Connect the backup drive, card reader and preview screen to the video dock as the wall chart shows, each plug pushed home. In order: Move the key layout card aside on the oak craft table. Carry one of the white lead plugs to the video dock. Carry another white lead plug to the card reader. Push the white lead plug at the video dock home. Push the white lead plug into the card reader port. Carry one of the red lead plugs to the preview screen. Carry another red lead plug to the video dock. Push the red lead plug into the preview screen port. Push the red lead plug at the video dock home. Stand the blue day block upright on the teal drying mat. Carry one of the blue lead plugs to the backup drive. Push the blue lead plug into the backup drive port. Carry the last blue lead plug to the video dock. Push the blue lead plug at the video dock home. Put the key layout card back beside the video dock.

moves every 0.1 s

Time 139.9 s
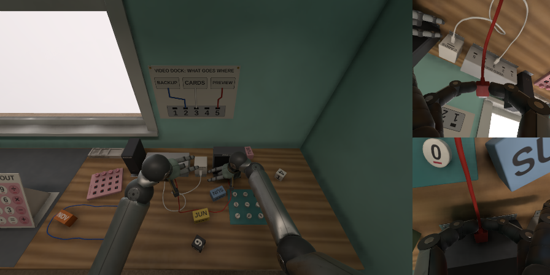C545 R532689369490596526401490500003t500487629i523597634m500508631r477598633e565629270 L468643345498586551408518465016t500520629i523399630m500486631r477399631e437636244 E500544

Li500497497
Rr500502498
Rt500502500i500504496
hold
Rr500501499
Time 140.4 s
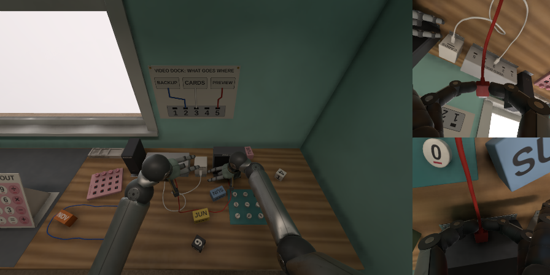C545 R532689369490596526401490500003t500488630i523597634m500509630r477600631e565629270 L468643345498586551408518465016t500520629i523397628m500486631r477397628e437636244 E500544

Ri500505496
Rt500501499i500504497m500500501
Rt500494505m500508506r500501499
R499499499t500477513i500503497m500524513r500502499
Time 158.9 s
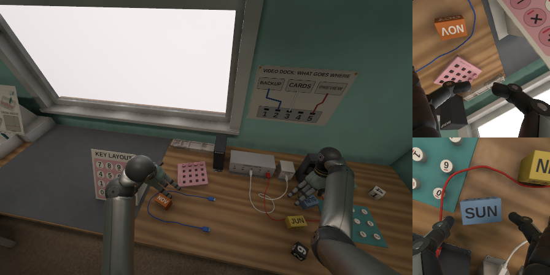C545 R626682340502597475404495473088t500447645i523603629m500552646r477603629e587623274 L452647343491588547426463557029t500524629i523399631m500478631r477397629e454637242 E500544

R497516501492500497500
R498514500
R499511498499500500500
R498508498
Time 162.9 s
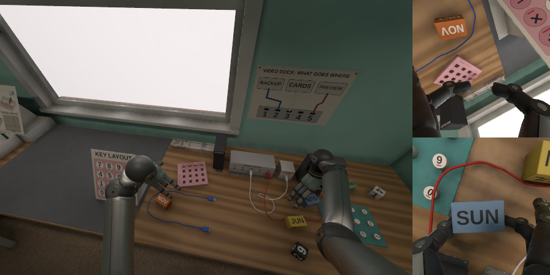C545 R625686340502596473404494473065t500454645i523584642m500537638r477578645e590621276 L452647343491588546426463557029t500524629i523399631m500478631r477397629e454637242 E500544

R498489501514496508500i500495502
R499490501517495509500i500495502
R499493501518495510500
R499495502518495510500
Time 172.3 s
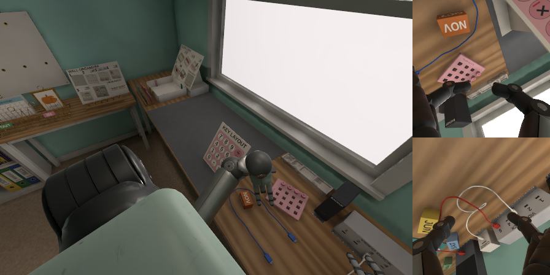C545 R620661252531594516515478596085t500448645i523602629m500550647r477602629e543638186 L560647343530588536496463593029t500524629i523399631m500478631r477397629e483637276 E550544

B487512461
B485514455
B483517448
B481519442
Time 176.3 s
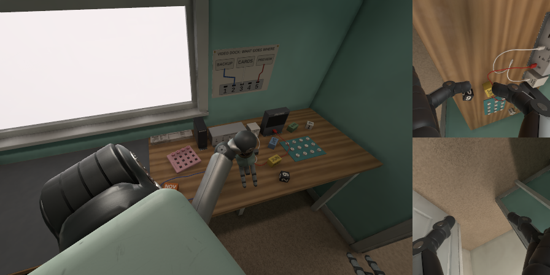C545 R621661252531594516515478596085t500448645i523602629m500550647r477602629e543638187 L545652367516594530486472595029t500524629i523399631m500478631r477397629e493634285 E550544

L473507547493492505500
L474507547493492505500
L474509543493493504500
L474511538492494502500
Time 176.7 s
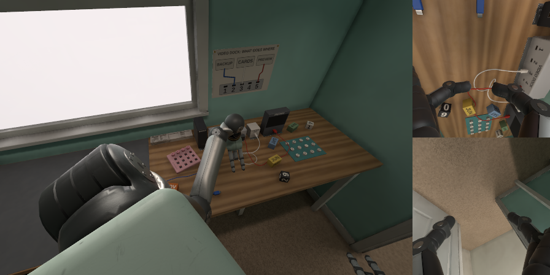C545 R620661252531594516515478596085t500448645i523602629m500550647r477602629e543638186 L533656387506598520476482595029t500524629i523399631m500478631r477397629e496629301 E550544

L473518526492498500500
L473525511493503497500
L471532496493506493500
L471536486493509491500
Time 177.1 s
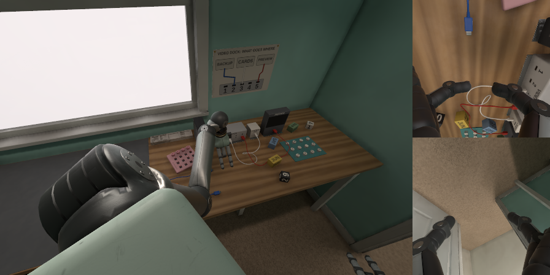C545 R620661252531594516515478596085t500448645i523602629m500550647r477602629e543638186 L523665393510599509477494597029t500524629i523399631m500478631r477397629e497627306 E550544

L474536482494509491500
L479530484495508492500
L485522488496506494500
L490513492498504496500
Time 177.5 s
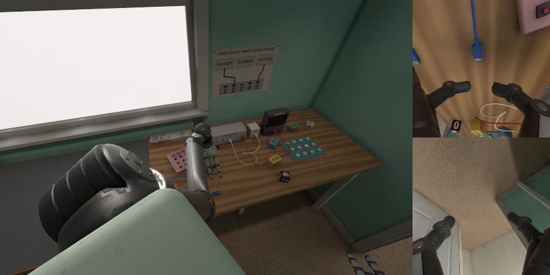C545 R621661252531594516515478596085t500448645i523602629m500550647r477602629e543638187 L512681386525597497490506599029t500524629i523399631m500478631r477397629e499628303 E550544

L495505496
hold
L499499499500500500500
hold
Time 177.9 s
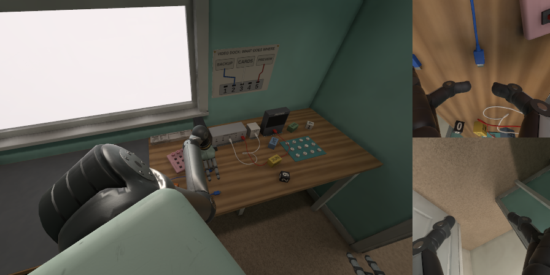C545 R621661252531594516515478596085t500448645i523602629m500550647r477602629e543638186 L511682385527596496492507599029t500524629i523399631m500478631r477397629e500628302 E550544

L500499499
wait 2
L500499498
hold
L500498498
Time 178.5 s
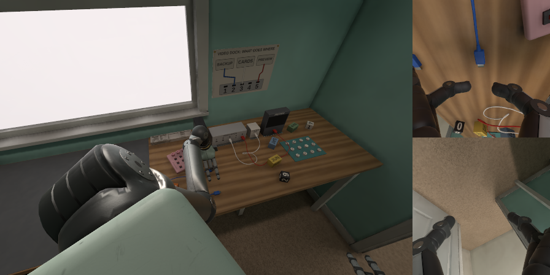C545 R621661252531594516515478596085t500448645i523602629m500550647r477602629e543638186 L511683385527596496492507599029t500524629i523399631m500478631r477397629e500628302 E550544

hold
L500499499
hold
L498501498
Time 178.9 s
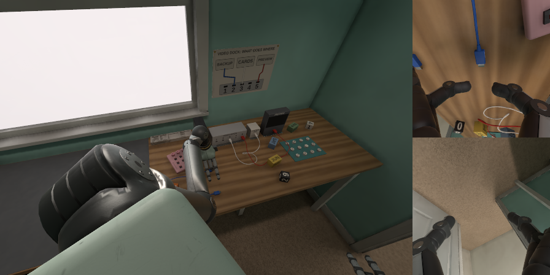C545 R621661252531594516515478596085t500448645i523602629m500550647r477602629e543638186 L511682385527596496492507599029t500524629i523399631m500478631r477397629e500628302 E550544

L496504497
L492509495500501500500
L487514493
L487517493500501500500
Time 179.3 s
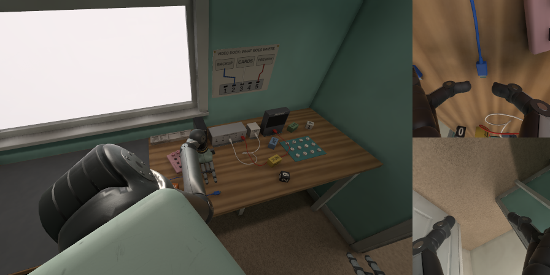C545 R621661252531594516515478596085t500448645i523602629m500550647r477602629e543638186 L507688383526596495493507600029t500524629i523399631m500478631r477397629e498629301 E550544

L489518494
L494516497
L497513498
L499508499
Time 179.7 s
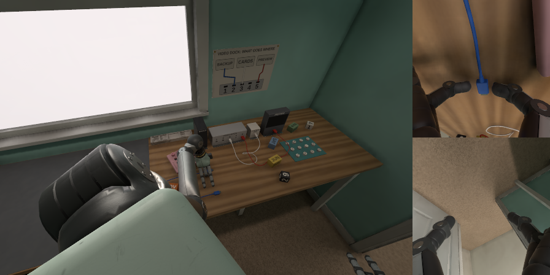C545 R621661252531594516515478596085t500448645i523602629m500550647r477602629e543638186 L505695382526596495494507600029t500524629i523399631m500478631r477397629e493631300 E550544

L500505499
L500502499
Lt500500501
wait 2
Lt500496501i500498498m500503500
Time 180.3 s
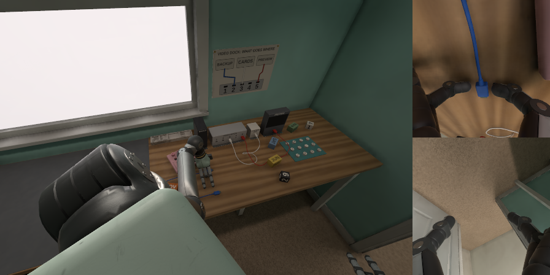C545 R621661252531594516515478596085t500448645i523602629m500550647r477602629e543638187 L505696382526596496494506600028t500524628i523399631m500478631r477397629e491631300 E550544

Lt500495501m500505500
hold
Li500498498m500505500
Lt500498500m500505500
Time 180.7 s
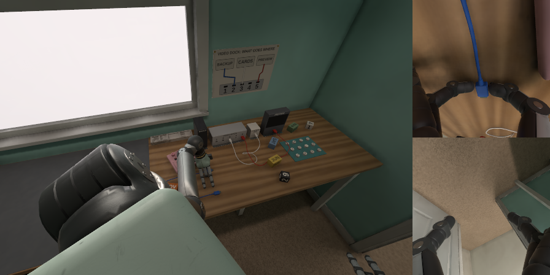C545 R621661252531594516515478596085t500448645i523602629m500550647r477602629e543638187 L505696382526596496494506600019t500520629i523400631m500483631r477397629e491631300 E550544

Lt500498500m500505500
Lt500497500m500505500
Lt500501500m500501499r500501501
Lt500499499i500500499m500504497r500504504
Li500503503r500506505
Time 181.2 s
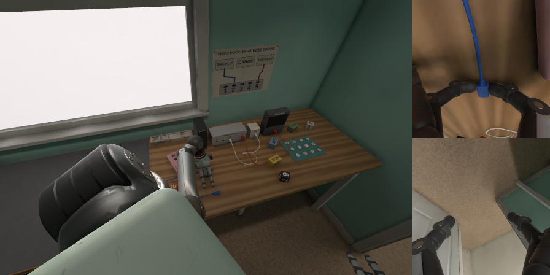C545 R621661252531594516515478596085t500448645i523602629m500550647r477602629e543638187 L505696382526596495494507600016t500519628i523400632m500486630r477398629e491631300 E550544

Lt500497500i500505504m500505498r500506505
Lt500497500i500506505r500506505
Li500507505r500506505
Lr500506505
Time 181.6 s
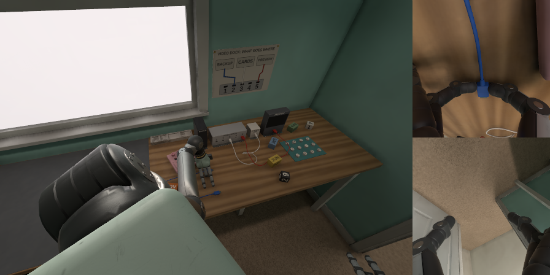C545 R621661252531594516515478596085t500448645i523602629m500550647r477602629e543638187 L505696382526596495494507600015t500519628i523402633m500487630r477406636e491631300 E550544

Lt500497499i500507505m500505498r500504503
hold
hold
L500499499t500493497m500511495r500499499
L500497499t500488494m500518489
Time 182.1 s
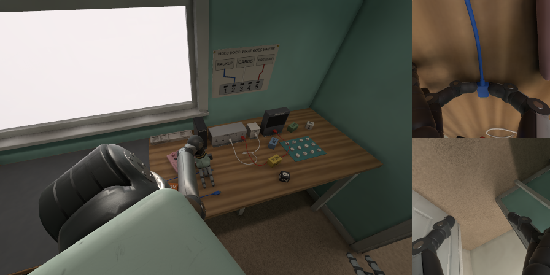C545 R621661252531594516515478596085t500448645i523602629m500550647r477602629e544638187 L505695382526596495493507600014t500519628i523403634m500487630r477408638e492631300 E550544

L500494500t500484491i500507505m500523484r500501500
L499490499t500486492i500507505m500521486r500504503
L499485499t500488494i500507504m500517490r500507504
L498479498501498501500t500492496i500507504m500513494r500507504
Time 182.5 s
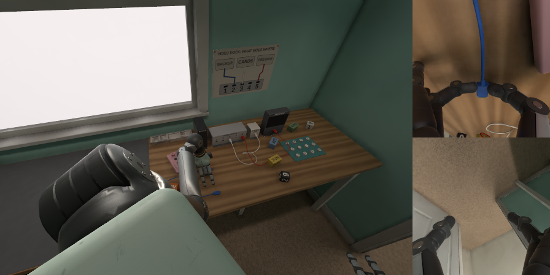C545 R621661252531594516515478596085t500448645i523602629m500550647r477602629e543638186 L505692382526596495493507600013t500518628i523411639m500487630r477411640e495630300 E550544

L493473498504494502500i500507504m500512494r500503502
L489467496506490503500i500507504r500504502
L484464495507485505500i500506503m500513493
L482461495508481507500t500490494m500516491r500502501
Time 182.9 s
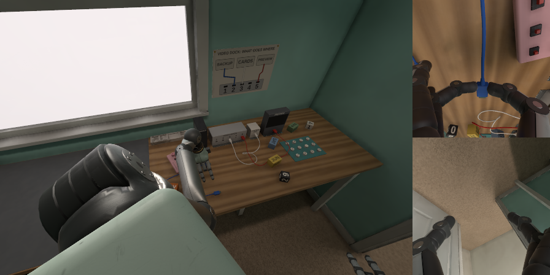C545 R621661252531594516515478596085t500448645i523602629m500550647r477602629e543638186 L500678381521598507478498598013t500518629i523419644m500487630r477417643e500631293 E550544

L481460495508479507500t500488493m500518489r500502501
L481459495508477507500t500487492i500502501m500520487r500502501
L484460496508476505500t500486491m500522485r500502501
L487461498508475502500t500484490m500524483
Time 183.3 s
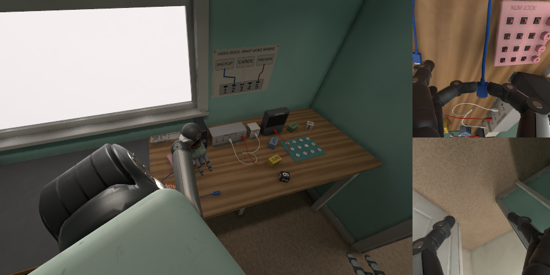C545 R621661252531594516515478596085t500448645i523602629m500550647r477602629e543638187 L492660380505597524447482583013t500517628i523421645m500487630r477419644e494634286 E550544

L490462500508475499500r500501500
L492464501508475496500m500524484
L494465502508475492500r500501500
L496466501508476490500r500502501
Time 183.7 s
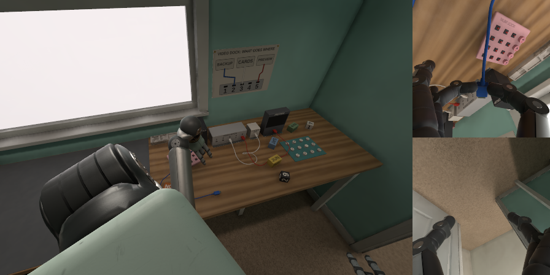C545 R621661252531594516515478596085t500448645i523602629m500550647r477602629e544638187 L488645381499593536419477555012t500517629i523422645m500487630r477420644e489635285 E550544

L498465502509476488500
L498466502509476488500
L502468501508478488500
L508472499507481488500
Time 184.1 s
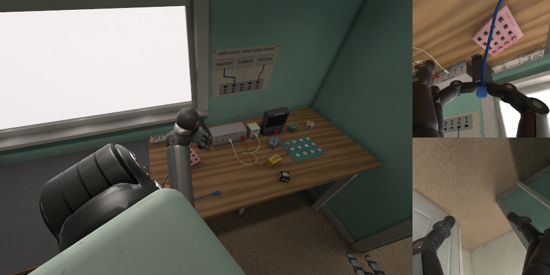C545 R621661252531594516515478596085t500448645i523602629m500550647r477602629e544638187 L489630382499588548403488520012t500517629i523422645m500487630r477422645e488635287 E550544

L518475495507485488500
L528480492507489490500
L539484489506492491500t500486491i500501500m500522485r500501500
L546488487505496491500t500485491m500523485
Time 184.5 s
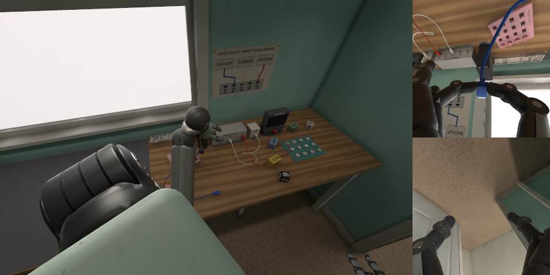C545 R621661252531594516515478596085t500448645i523602629m500550647r477602629e544638187 L501621380502582557400502501012t500517629i523422645m500487630r477422645e485636287 E550544

L548490486504497491500t500484490m500524483
L548490486504497492500e496499510
L543491487504498493500r500499500
L537493489503499494500
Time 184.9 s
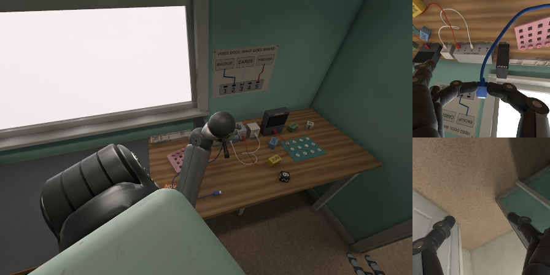C545 R621661252531594516515478596085t500448645i523602629m500550647r477602629e543638187 L522617374508577563401513496012t500517629i523423645m500487630r477423645e482635291 E550544

L525495492502499495500
L516496495t500486491m500522485r500501500
L507497497501500498500t500487492m500520487
Lt500491495i500502501m500515492r500502501
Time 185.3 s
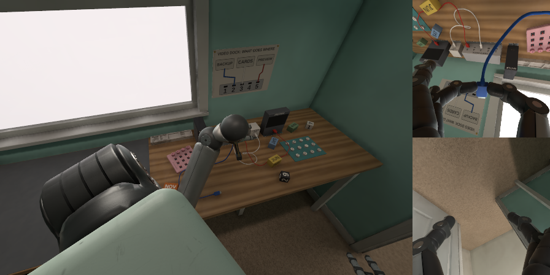C545 R621661252531594516515478596085t500448645i523602629m500550647r477602629e543638187 L530615373510575565402518495012t500517629i523423645m500487630r477423645e481635295 E550544

Lt500493496m500512494
L500499499i500501500
Li500499500r500500499
hold
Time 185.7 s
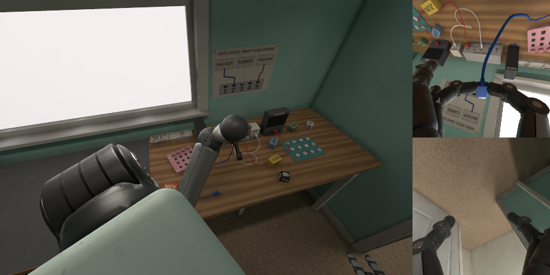C545 R621661252531594516515478596085t500448645i523602629m500550647r477602629e543638187 L530615372511575566402518495013t500517629i523424646m500487631r477424646e481635295 E550544

hold
hold
hold
hold
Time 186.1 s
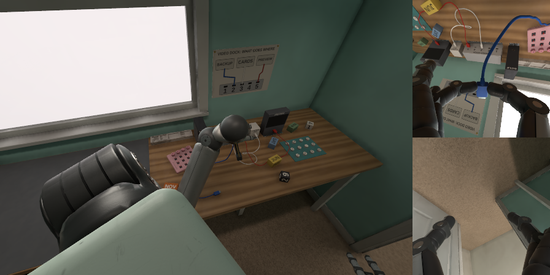C545 R621661252531594516515478596085t500448645i523602629m500550647r477602629e543638187 L530615372511575566402518495013t500517629i523423646m500487631r477424645e481635295 E550544

hold
hold
hold
hold
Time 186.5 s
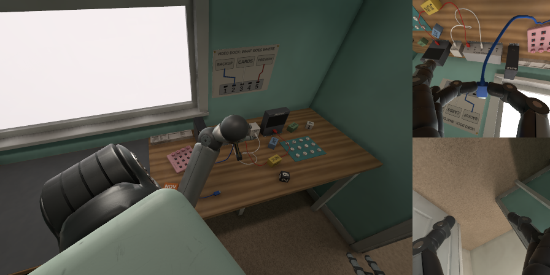C545 R621661252531594516515478596085t500448645i523602629m500550647r477602629e543638187 L530615372511575566402518495013t500517629i523423646m500487631r477424645e481635295 E550544

hold
hold
hold
L499500499499500500500
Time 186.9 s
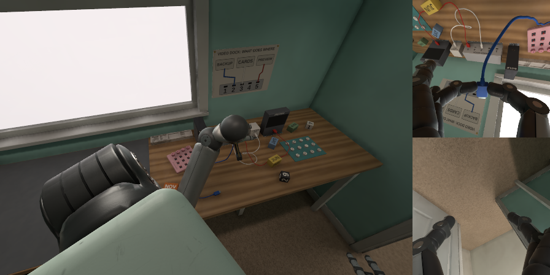C545 R621661252531594516515478596085t500448645i523602629m500550647r477602629e543638187 L530615372511575566402518495013t500517629i523423646m500487631r477424645e481635295 E550544

L498505499498500500500
L496511499496499501500
L494521498493498501500
L492530497490498501500
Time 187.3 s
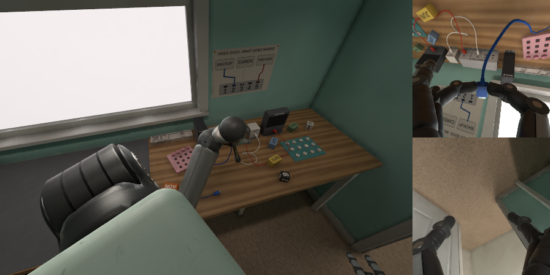C545 R621661252531594516515478596085t500448645i523602629m500550647r477602629e543638187 L528623372509580559402517492013t500517629i523423646m500487631r477424645e481635292 E550544

L489538498488498502500
L487543500486497503500
L486545505487497503500e504501492
L485543511489498503500t500492495i500499499m500513493r500499500
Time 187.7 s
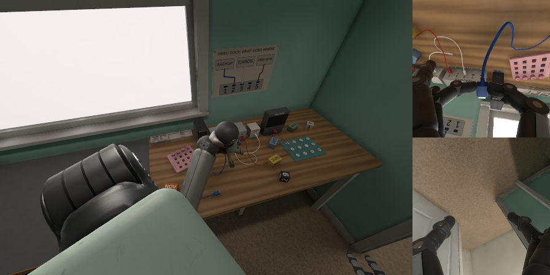C545 R621661252531594516515478596085t500448645i523602629m500550647r477602629e543638187 L523640373504590544402512486013t500517629i523423646m500487631r477424645e482636286 E550544

L484539518491499502500t500490494m500515491
L483537524493499501500t500488493m500518489
L481537528494500501500t500487492m500520487
L481535530495500502500t500486491m500522486
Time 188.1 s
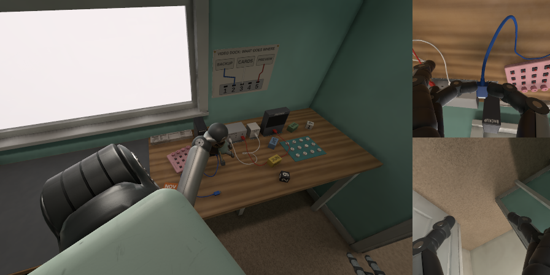C545 R621661252531594516515478596085t500448645i523602629m500550647r477602629e543638187 L514660384502595531402507484012t500517629i523422645m500487631r477423645e481636290 E550544

L481536532495500502500t500484490m500524484
L482535531496501501500
L483532529497501501500
L484530528497500501500
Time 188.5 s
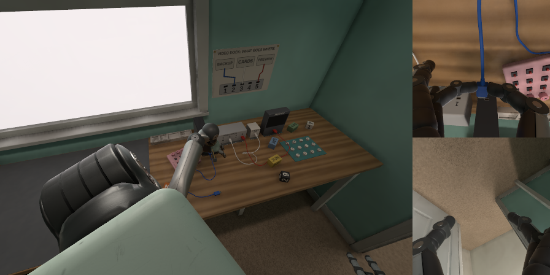C545 R621661252531594516515478596085t500448645i523602629m500550647r477602629e543638187 L506675397499597525401503484012t500517629i523422645m500487631r477423645e475633302 E550544

L486527526498500500500
L489524524499500500500
L490520520
L493514515
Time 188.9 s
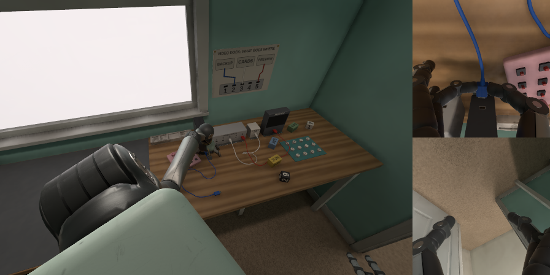C545 R621661252531594516515478596085t500448645i523602629m500550647r477602629e543638186 L501686407499597522401503483012t500517629i523422645m500487631r477423645e470629312 E550544

L496509510
L497505506
L498502502t500486491i500501500m500522486
Lt500489493i500502501m500517490r500502501
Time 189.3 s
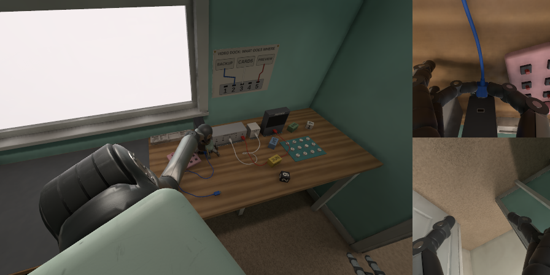C545 R621661252531594516515478596085t500448645i523602629m500550647r477602629e543638186 L500689410499597523401503484012t500517629i523423645m500487631r477423645e468627315 E550544

Lt500493496i500503501m500512494r500503501
Li500501501r500501501
hold
L500498501i500499500r500499500
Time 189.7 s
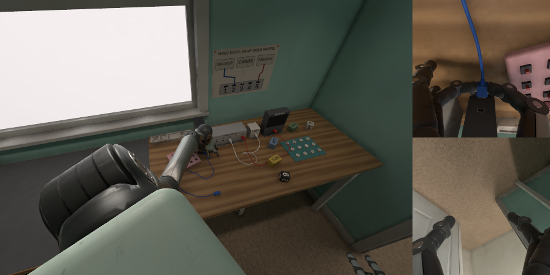C545 R621661252531594516515478596085t500448645i523602629m500550647r477602629e543638186 L500689410499597523401503484013t500517629i523424646m500487631r477424646e468627315 E550544

L500497504500500499500
L499497508500500498500
L498497511
L498496511501500499500
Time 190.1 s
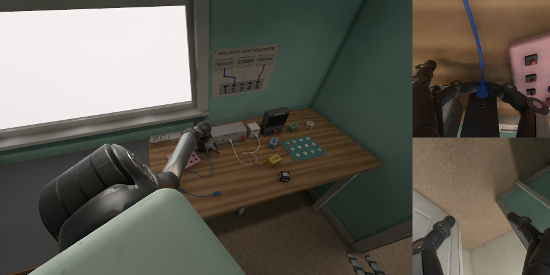C545 R621661252531594516515478596085t500448645i523602629m500550647r477602629e543638186 L500688415501597523402505483013t500517629i523424646m500487631r477424646e469626318 E550544

L498497510501500499500
L499497506
L499498502
hold
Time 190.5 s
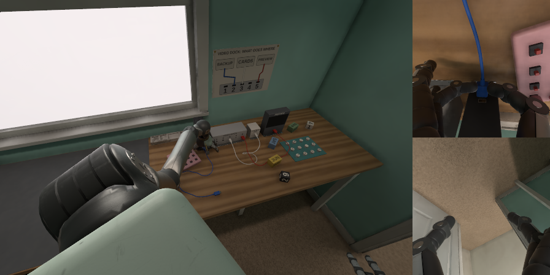C545 R621661252531594516515478596085t500448645i523602629m500550647r477602629e543638186 L499688417502597523402506483013t500517629i523424646m500487631r477424646e469624321 E550544

hold
L500498499
hold
L500499499
L500499499
hold
L499498501
